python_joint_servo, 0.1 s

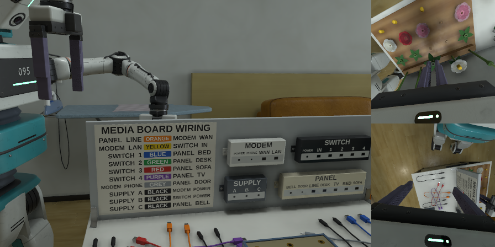R joints 141 38 -103 107 -46 97 -113, 341 -149 453, 0 0 -100, 0 100 0, 128. L joints 98 52 -110 101 98 -69 -40, 468 235 156, 1 -15 -99, 100 7 0, 13. Torso joints 399. Base. Camera 692 -777 538, -12 97 -23, 99 13 2
right.servo_j([2.466, 0.664, -1.805, 1.874, -0.812, 1.695, -1.967])
right.gripper.move(0.128)
left.servo_j([1.707, 0.913, -1.917, 1.760, 1.712, -1.201, -0.706])
left.gripper.move(0.013)
torso.move(0.399)
base.move(0.000, 0.000, 0.000)

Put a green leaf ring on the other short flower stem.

left.servo_j([1.728, 0.841, -1.888, 1.707, 1.734, -1.233, -0.592])
left.gripper.move(0.012)
